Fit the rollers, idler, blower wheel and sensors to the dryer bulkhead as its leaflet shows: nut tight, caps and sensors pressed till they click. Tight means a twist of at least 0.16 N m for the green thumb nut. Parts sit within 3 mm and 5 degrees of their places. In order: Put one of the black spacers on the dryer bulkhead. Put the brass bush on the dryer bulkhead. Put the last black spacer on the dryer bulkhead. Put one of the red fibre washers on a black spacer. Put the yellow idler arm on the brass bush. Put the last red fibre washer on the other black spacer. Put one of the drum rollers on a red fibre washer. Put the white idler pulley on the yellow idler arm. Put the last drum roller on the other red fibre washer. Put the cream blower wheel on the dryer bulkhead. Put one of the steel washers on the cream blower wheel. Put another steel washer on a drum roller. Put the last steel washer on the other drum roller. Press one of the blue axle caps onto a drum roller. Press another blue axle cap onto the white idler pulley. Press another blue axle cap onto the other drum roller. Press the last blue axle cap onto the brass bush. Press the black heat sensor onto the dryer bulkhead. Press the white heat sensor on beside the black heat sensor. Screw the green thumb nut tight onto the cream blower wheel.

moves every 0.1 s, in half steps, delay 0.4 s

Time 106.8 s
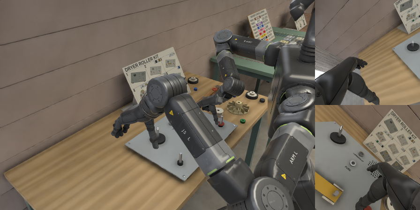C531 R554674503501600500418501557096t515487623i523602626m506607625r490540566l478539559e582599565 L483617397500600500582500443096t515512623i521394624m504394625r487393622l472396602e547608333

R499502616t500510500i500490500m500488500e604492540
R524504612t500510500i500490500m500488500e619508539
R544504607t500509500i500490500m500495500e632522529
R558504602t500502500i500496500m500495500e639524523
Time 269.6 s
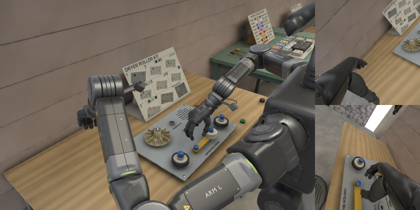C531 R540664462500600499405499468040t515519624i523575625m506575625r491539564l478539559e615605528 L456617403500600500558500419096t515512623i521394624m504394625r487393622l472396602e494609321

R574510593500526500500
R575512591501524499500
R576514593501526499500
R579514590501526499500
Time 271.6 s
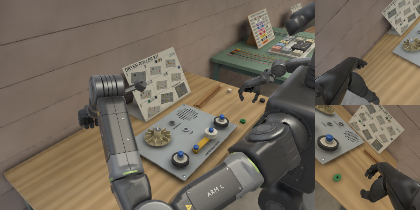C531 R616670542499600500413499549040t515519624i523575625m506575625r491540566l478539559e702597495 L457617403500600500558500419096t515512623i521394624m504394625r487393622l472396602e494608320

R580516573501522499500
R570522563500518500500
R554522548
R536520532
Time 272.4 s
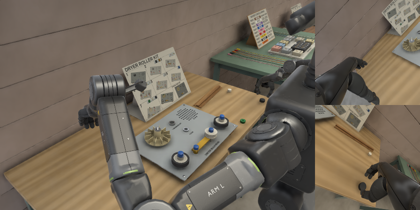C531 R648678570499600500431500572040t515519624i523575625m506575625r491540566l478539559e704599493 L457617403500600500558500419096t515512623i521394624m504394625r487393622l472396602e494608320

R499498499
hold
hold
R496498498
R494498497
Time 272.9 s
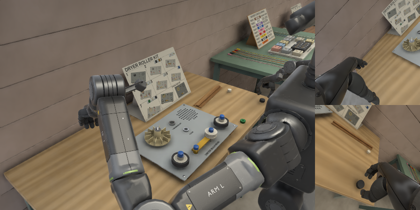C531 R650680572499600500431499572040t515519624i523575625m506575625r491540566l478539559e703600494 L457617403500600500558500419096t515512623i521394624m504394625r487393622l472396602e494608320

hold
hold
hold
R499508501
R499516501
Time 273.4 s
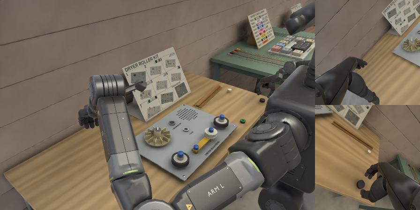C531 R650679571500600500431500572040t515519624i523575625m506575625r491540566l478539559e703600494 L457617403500600500558500419096t515512623i521394624m504394625r487393622l472396602e494608320

R496528501
R496532501t500503500i500497500m500497500
R499530501499500499500t500505500i500495500m500495500
R499520501
R499510501t500504500i500495500m500495500
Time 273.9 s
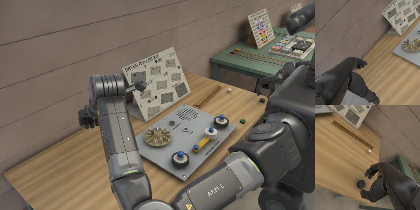C531 R650681571500600500431500572040t515519624i523575625m506575625r491540566l478539559e703600495 L457617403500600500558500419096t515512623i521394624m504394625r487393622l472396602e494608320

Rt500504500i500495500m500495500
Ri500495500m500495500
Rt500504500i500495500m500495500
Rt500499500i500495500m500495500
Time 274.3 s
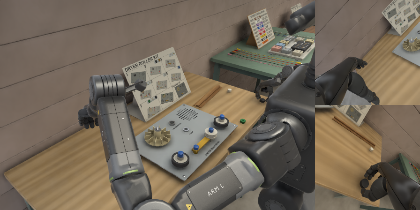C531 R649687572500600500431500572032t515523624i523571625m506570625r491540566l478539559e701600497 L457617403500600500558500419096t515512623i521394624m504394625r487393622l472396602e494608320

Rt501503499i500499499m500499499
Rt501511497i500497498m500497498r499500498l501500498
Rt502519495i499495498m500495497r500500497
Ri499493498m500493497l501500497
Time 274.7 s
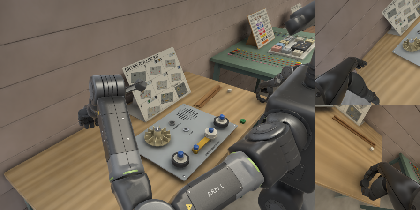C531 R649687572500600500431500573025t515526624i523566625m506566625r491540566l478539559e701600498 L457617403500600500558500419096t515512623i521394624m504394625r487393622l472396602e494608320

R493492498i499492498r500500497
R486480494t501515496i499491498m500492497r500500497l501500498
R466472485l500500498
R439468473501496499500r500500497l500500498
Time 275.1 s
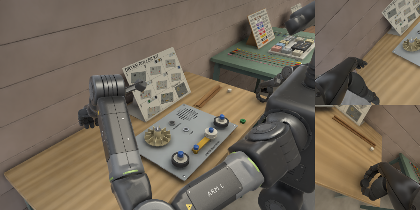C531 R649687572500600500431500572022t515528624i524565625m506564625r490540564l479539558e701600498 L457617403500600500558500419096t515512623i521394624m504394625r487393622l472396602e494608320

R412472462501494499500e496494507
R398478456500494500500r500501497l500501498
R392484453500494500500
R391488452500492500500
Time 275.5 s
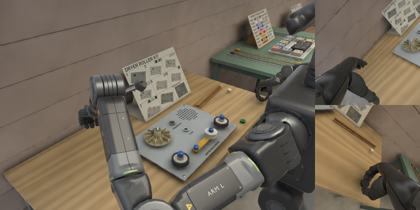C531 R647684571500600500431500573021t515528624i524565625m506564625r491540561l479539555e701599497 L457617403500600500558500419096t515512623i521394624m504394625r487393622l472396602e494608320

R388492451500492500500r499501499l500501498
R388492451500492503500
R390492453500492503500
R390492453500492500500r500501499l500501499
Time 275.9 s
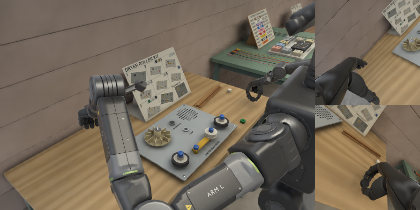C531 R629680563500600500428500570021t515528624i524565625m507564625r491541558l479540553e699598500 L457617403500600500558500419096t515512623i521394624m504394625r487393622l472396602e494609320

R391494452500494500500
R391494452500494500500
R393494450501492501500
R391492452501492501500e415506553
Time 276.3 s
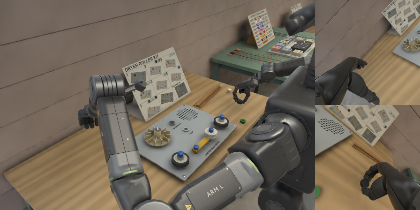C531 R608679553500600500425499566021t515528624i524565625m507564625r490542557l478541551e692599508 L457617403500600500558500419096t515512623i521394624m504394625r487393622l472396602e494608320

R391494452500492500500e405502551
R392492453500492500500e402502545
R392494453500492500500e397504539
R394492452501494501500
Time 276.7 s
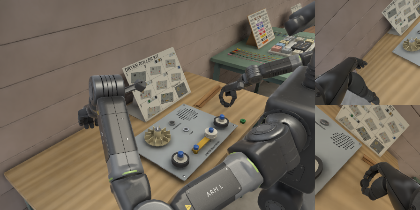C531 R587678544500600501422499562021t515528624i524565625m507564625r490542556l478542551e679601518 L456617403500600500558500419096t515512623i521394624m504394625r487393622l472396602e494608320

R394492452501494501500
R394494452501492501500
R393494450500492500500e385502512
R394494452500492500500
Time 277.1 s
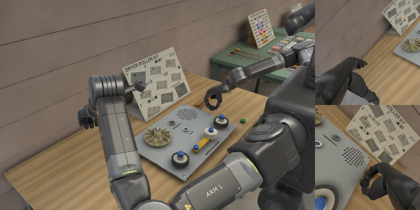C531 R566677534500600501418499558021t515528624i524565625m507564625r490542556l478542551e661602527 L456617403500600500558500419096t515512623i521394624m504394625r487393622l472396602e494608320

R391492452501492501500
R395496453501492501500
R402500455501494501500
R415502459501496501500e410506480
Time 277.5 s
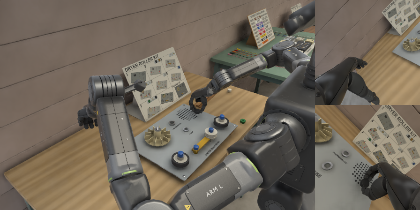C531 R545676525500600501416499554021t515528624i524565625m507564625r490542556l478542551e639603531 L456617403500600500558500419096t515512623i521394624m504394625r487393622l472396602e494608320

R436506470
R457510480
R479512489
hold
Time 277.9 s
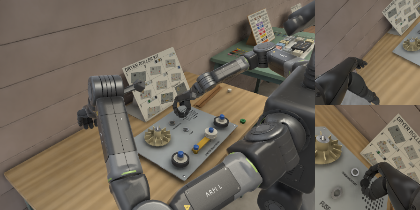C531 R524676516500600502413499549021t515528624i524565625m507564625r490542556l478542551e618605529 L456617403500600500558500419096t515512623i521394624m504394625r487393622l472396602e494608320

hold
hold
R503498500
hold
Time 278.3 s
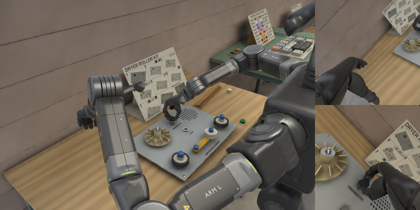C531 R514678511499600502413498549021t515528624i524565625m507564625r490542556l478542551e607606526 L456617403500600500558500419096t515512623i521394624m504394625r487393622l472396602e494609320

hold
R504498502
R507498502
hold
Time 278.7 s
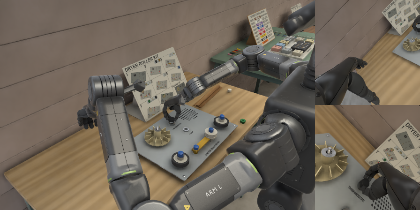C531 R514678511499600502413498549021t515528624i524565625m507564625r490542556l478542551e607607526 L456617403500600500558500419096t515512623i521394624m504394625r487393622l472396602e494608320

hold
hold
hold
hold
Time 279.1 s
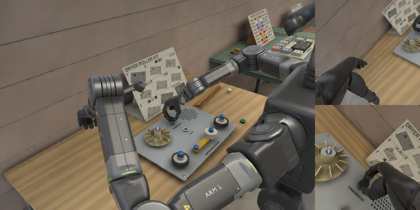C531 R514678511499600502413498549021t515528624i524565625m507564625r490542556l478542551e607607526 L456617403500600500558500419096t515512623i521394624m504394625r487393622l472396602e494609320

hold
R504498502497500500500
R506500503
R504502504496500501500
R504506502
R503508500
R503508500
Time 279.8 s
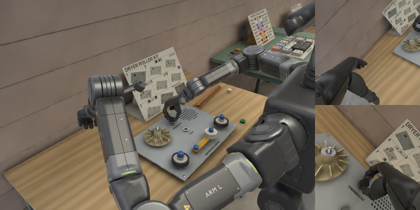C531 R514678511499600502413498549021t515528624i524565625m507564625r490542556l478542551e608607526 L456617403500600500558500419096t515512623i521394624m504394625r487393622l472396602e494609320

R503506500
hold
R503500500t503516496m499493498r500501500
hold
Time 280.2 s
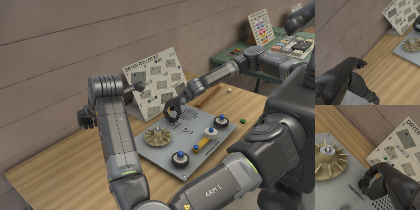C531 R515680511499600500413499549021t515528624i524565625m507564625r490542556l478542551e608608526 L456617403500600500558500419096t515512623i521394624m504394625r487393622l472396602e494608320

hold
R503506500t502522493i498488496m500491496
R503514500t502524492i498487496m500490496
R503520500t502525491i498485495m500488495
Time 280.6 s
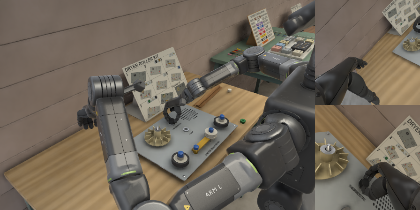C531 R515681511499600500413499549021t516528624i524565625m506564625r490543556l478542550e608608526 L456617403500600500558500419096t515512623i521394624m504394625r487393622l472396602e494609320

R503526500i498486496m500489496
R503528500
R503530500
R503530500
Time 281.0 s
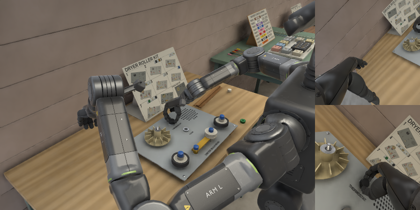C531 R515681511498600500413498549020t516528624i524564625m506563625r490543556l478542550e608609526 L456617403500600500558500419096t515512623i521394624m504394625r487393622l472396602e494608320

R503528500
R506516500
R506504500t502520494i498491497m500492497e497494500
R503500500t501507499i499497499m500497499
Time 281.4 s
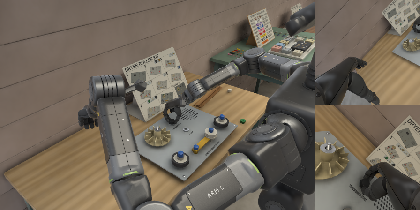C531 R515682511497600501413497549020t515527624i524563625m506563624r490543556l478542550e608610526 L457617402500600500558500418096t515512623i521394624m504394625r487393622l472396602e494608320

R503498500t500499500i500500499m500500499
Rt500499500i500501500m500501500
Rt500498500i500501500m500502500
Rt500498500i500502500m500502500
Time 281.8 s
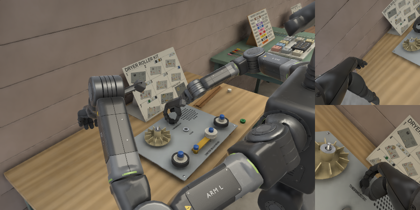C531 R515682511498600500413498549020t515528624i524564625m506563625r490543556l478542550e608609526 L456617402500600500558500419096t515512623i521394624m504394625r487393622l472396602e494609320

Rt500494500i500506500m500507500r500499501l500499501
Ri500509500m500510500r500500503l501497503
Ri500507500m500507500r500499504l500499504
Rt500499500i500503500r500497504l501498504
R504490502r500498506l501499505
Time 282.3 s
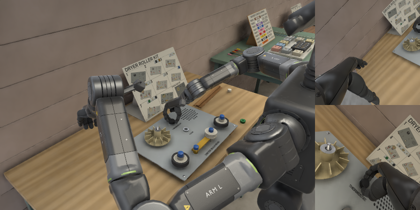C531 R515681511499600500413499549026t515525624i524566625m506565625r490543556l478542550e608608526 L456617403500600500558500419096t515512623i521394624m504394625r487393622l472396602e494608320

R507474504
R518458516
R537448534500504500500r500500502l500500502
R559452554500508500500t500501500
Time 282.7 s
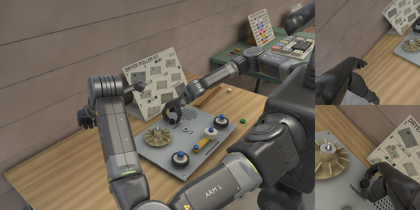C531 R515682511499600500413499549039t515520624i524574625m506574625r490541560l478540554e608608526 L456617403500600500558500419096t515512623i521394624m504394625r487393622l472396602e494608320

R576462569500512500500t501507499i499497500m500497500r499500500l500501500e581472519
R584478577499514499500t500502500i500499500m500499500r500500501l500501500e586478515
R585490582499514499500t500506500i500497500m500498500r499500500e583486510
R584500580500512500500t501513498i499493499m500494499r500500498l500500498e588494505
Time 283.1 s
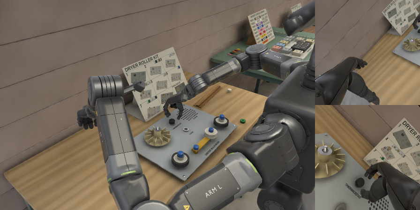C531 R516676513499600500413499549039t515520624i524574625m506574625r490540565l479539558e612605528 L456617403500600500558500419096t515512623i521394624m504394625r487393622l472396602e494608320

R587502580500512500500t500501500i500499500m500499500r500500501l500500501e583494501
R587504580500514500500t500494501i500502501m500501501r500500501
R585502582500514500500m500503501
R587506580500514500500
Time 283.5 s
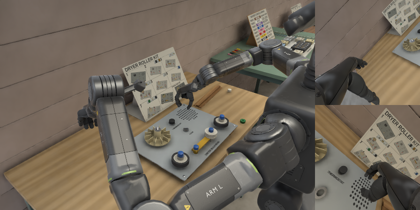C531 R532670529499600500418499557033t515524624i524572625m506572625r490540566l479539559e628601531 L456617403500600500558500419096t515512623i521394624m504394625r487393622l472396602e494608320

R587506580499514499500
R585504582500514497500e557494488
R584504580501512499500
R585504582500512500500
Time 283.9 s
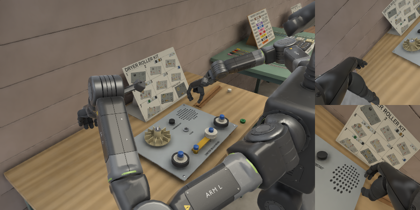C531 R549671544499600500423499564033t515524624i524572626m506571625r490540566l478539560e645601531 L456617403500600500558500419096t515512623i521394624m504394625r487393622l472396602e494609321

R585506579500514500500
R584502580500514500500
R584504580501514499500
R584504580500514500500
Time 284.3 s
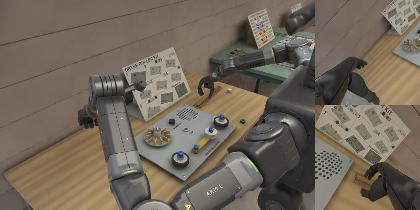C531 R565672560500600500429500570035t515522625i524572626m506572625r490540566l478539560e657600528 L456617403500600500558500419096t515512623i521394624m504394625r487393622l472396602e494608320

R585504582500514500500
R585506582500514500500
R583508579501512499500e507498499
R577510573501512499500e500498500
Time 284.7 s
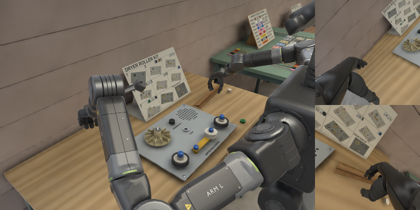C531 R581673576500600500435500576035t515522625i524572626m506572625r490540566l478539560e665601525 L456617403500600500558500419096t515512623i521394624m504394625r487393622l472396602e494608320

R567510566
R551512548500506500500
R534516531
R518514516
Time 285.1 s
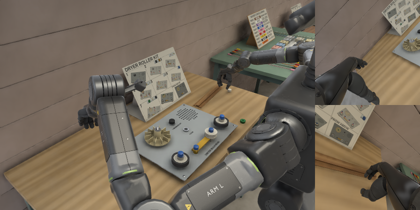C531 R597675592500600499443501582035t515522625i524572626m506572625r490540566l478539560e668601524 L456617403500600500558500419096t515512623i521394624m504394625r487393622l472396602e494608320

R507508507
hold
hold
hold
